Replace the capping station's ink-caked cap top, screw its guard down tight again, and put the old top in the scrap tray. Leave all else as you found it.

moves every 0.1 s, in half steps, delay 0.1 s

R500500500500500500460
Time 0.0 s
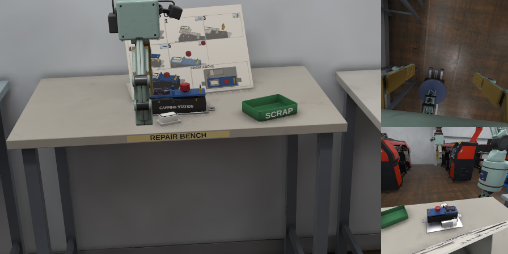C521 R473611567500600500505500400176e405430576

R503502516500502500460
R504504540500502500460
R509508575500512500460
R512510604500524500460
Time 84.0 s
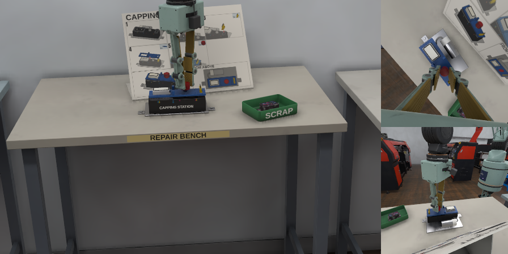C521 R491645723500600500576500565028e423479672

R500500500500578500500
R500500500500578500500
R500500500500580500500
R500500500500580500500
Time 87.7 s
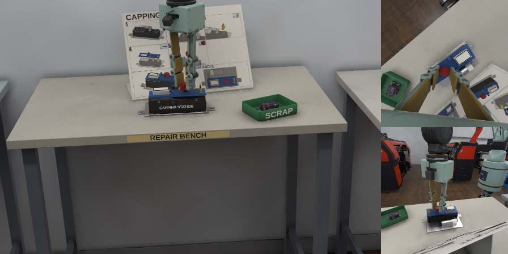C521 R491646722500600500423500564037e423479672

R500500500500422500500
R500500500500420500500
R500500500500420500500
R500500500500420500500
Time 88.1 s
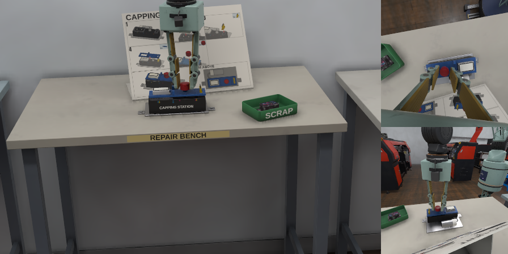C521 R491646722500600500401500511037e423479672

R500500500500420500500
R500500500500422500500
R500500500500422500500
R500500500500420500500
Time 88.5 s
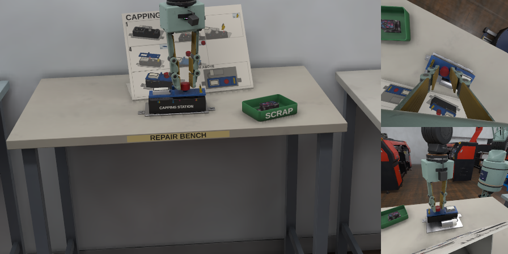C521 R491646722500600500412500453037e423479672

R500500500500420500500
R500500500500420500500
R500500500500420500500
R500500500500422500500
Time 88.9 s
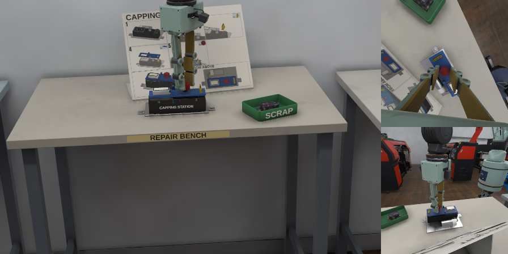C521 R491646722500600500455500411037e423479672

R500500500500422500500
R500500500500420500500
R500500500500420500500
R500500500500420500500
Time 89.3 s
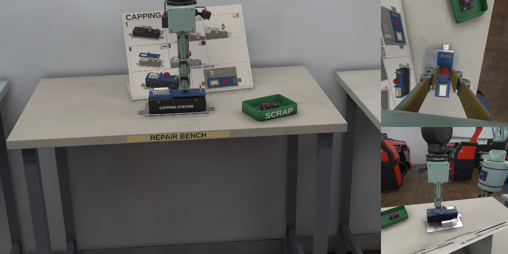C521 R491646722500600500514500401037e423479672

R500500500500422500500
R500500500500422500500
R500500500500422500500
R500500500500420500500
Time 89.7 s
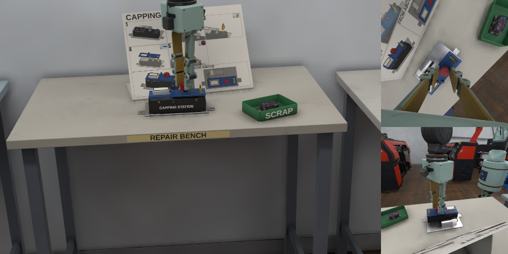C521 R491646722500600500567500426037e423479672

R500500500500420500500
R500500500500420500500
R500500500500420500500
R500500500500422500500
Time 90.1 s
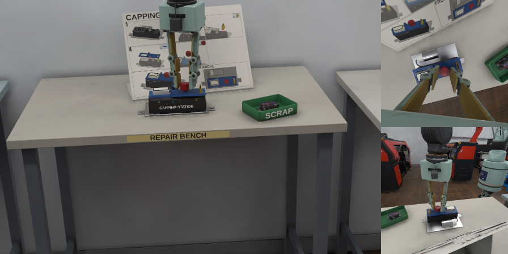C521 R491646722500600500598500478037e423479672

R500500500500422500500
R500500500500420500500
R500500500500420500500
R500500500500420500500
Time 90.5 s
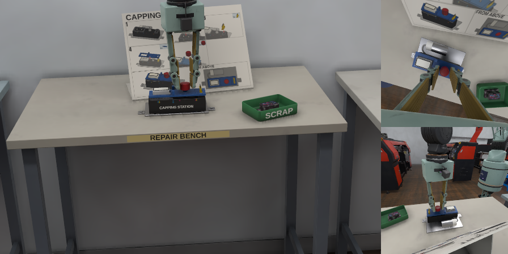C521 R491646722500600500593500538037e423480672

R500500500500420500500
R500500500500420500500
R500500500500422500500
R500500500500422500500
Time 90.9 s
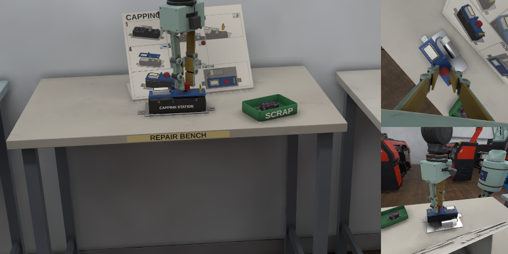C521 R491646722500600500555500584037e423480672

R500500500500422500500
R500500500500420500500
R500500500500420500500
R500500500500420500500
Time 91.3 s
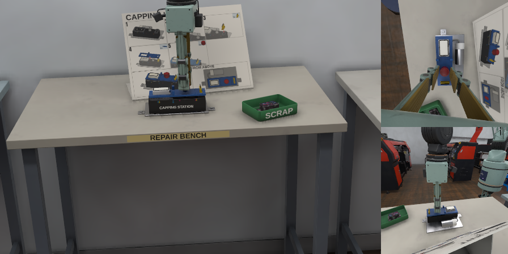C521 R491646722500600500497500600037e423479672

R500500500500426500463
R500500500500456500500
R500500500500492500500
R500500500500534500500
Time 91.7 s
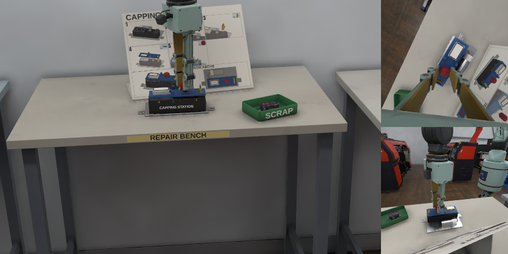C521 R491646722500600500456501590030e423479672

R500500500500566500500
R500500500500580500500
R500500500502580499500
R500500500502580499500
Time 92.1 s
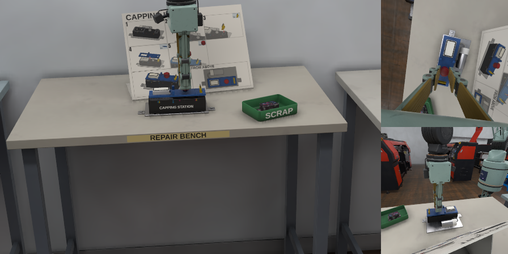C521 R491646723500600500503500600026e423479672

R500500500500580500500
R500500500500580500500
R500500500502580499500
R500500500500580500500
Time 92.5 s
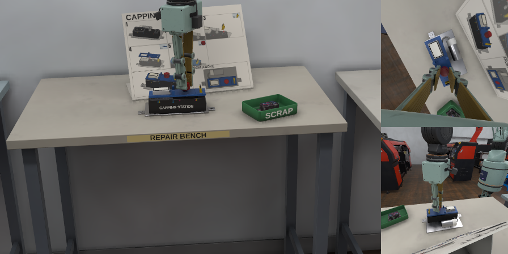C521 R491646723500600500560500580026e423480672

R500500500500578500500
R500500500502578499500
R500500500500580500500
R500500500500580500500
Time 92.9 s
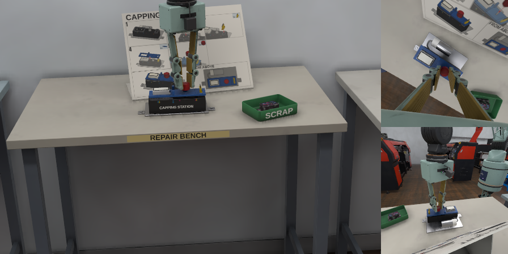C521 R491646723500600500595500533026e423480672

R500500500500580500500
R500500500500580500500
R500500500499580498500
R500500500499580498500
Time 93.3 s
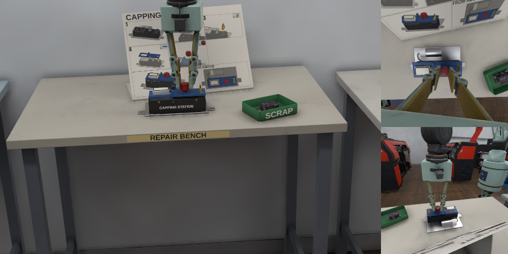C521 R491646723500600500596500472026e423480672

R500500500500578500500
R500500500500578500500
R500500500499580498500
R500500500500580500500
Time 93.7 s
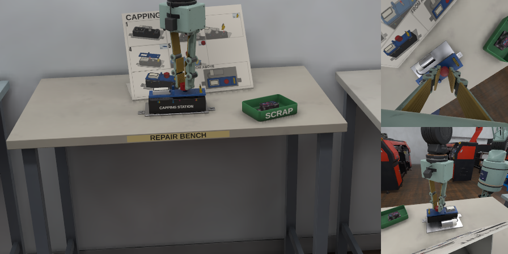C521 R491646723500600500564500423026e423479672

R500500500500580500500
R500500500500580500500
R500500500500580500500
R500500500500578500500
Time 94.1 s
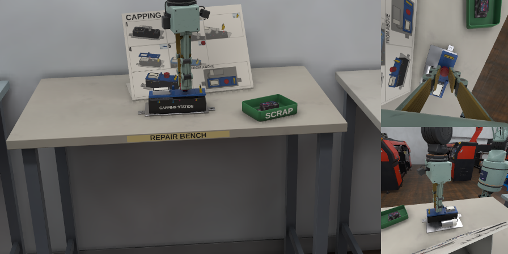C521 R491646722500600500508500400026e423479672

R500500500500580500500
R500500500500580500500
R500500500500580500500
R500500500500580500500
